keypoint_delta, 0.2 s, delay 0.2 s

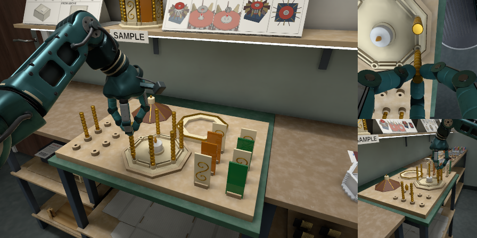R -127 294 484, 0 100 0, -80 0 -59, 7, tips 0 -11 152, 11 6 152, -11 6 151. Base. Camera 1242, -1 49 87, 100 1 0

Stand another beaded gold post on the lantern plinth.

R501509500495500495507500504t500510495i487491492m512493492 B500500500
